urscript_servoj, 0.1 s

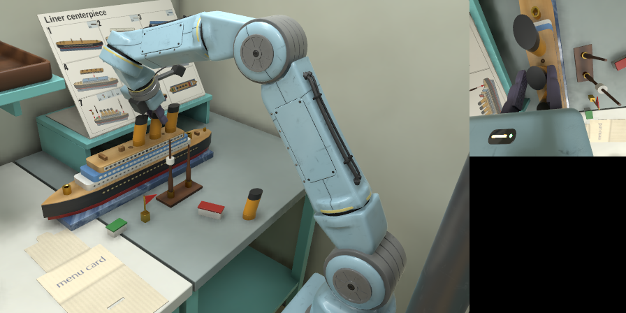R joints -1 30 7 80 -60 93 -100, 607 -41 159, -2 -47 -88, -100 3 0, 32. Torso joints 334. Camera -53 577 571, 50 -71 -49, -79 -61 6
servoj([-0.0190, 0.5194, 0.1153, 1.3907, -1.0428, 1.6207, -1.7479])
rq_move(142)
set_torso([0.334])

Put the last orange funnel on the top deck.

servoj([-0.0388, 0.5082, 0.1105, 1.3633, -1.0549, 1.6719, -1.7771])
